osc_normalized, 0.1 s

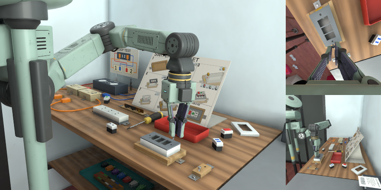R 388 -387 95, 0 -1 -100, 68 -74 0, 8. Base. Camera -281 -521 384, 91 33 -27, 35 -94 4

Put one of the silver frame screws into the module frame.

[-0.002, 0.008, -0.007, 0.005, -0.010, 0.008, 0.89, 0.000, 0.000, 0.000]
